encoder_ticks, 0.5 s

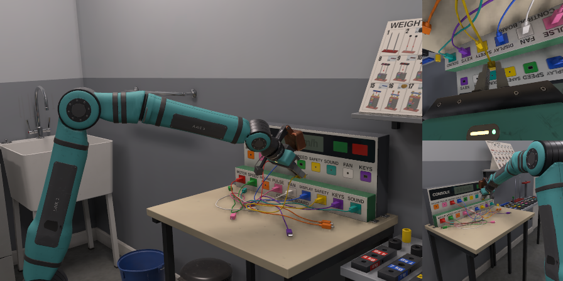R joints 14 12 95 28 30 -39, 911 -156 139, 74 6 -67, -9 100 -1, 15. Camera 67 -1405 531, 38 91 -18, 92 -39 -4
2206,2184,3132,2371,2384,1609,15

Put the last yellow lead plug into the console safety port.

2186,2247,3038,2459,2460,1481,0
